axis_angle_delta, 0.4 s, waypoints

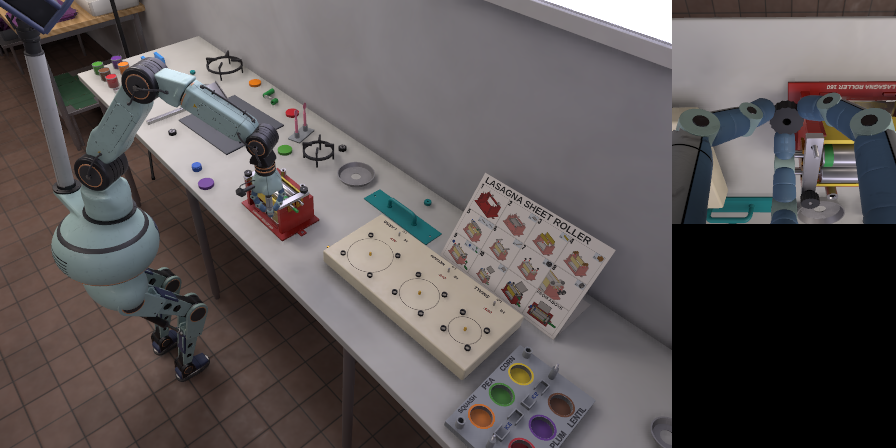R 264 -456 170, 0 0 -100, 58 82 -1, 22, tips 0 -17 146, 18 10 146, -16 10 147. Base. Camera -436 -1447 1250, 51 51 -69, 71 -70 0

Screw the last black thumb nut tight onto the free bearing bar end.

position: 3.8 1.6 4.0; rotation: 0.01 0.01 1.00 32.9; gripper: 0.7; thumb: 0.0 0.7 -0.3; index: -0.8 -0.5 -0.4; middle: 0.9 -0.5 -0.4
base: 0.0 0.0 0.0
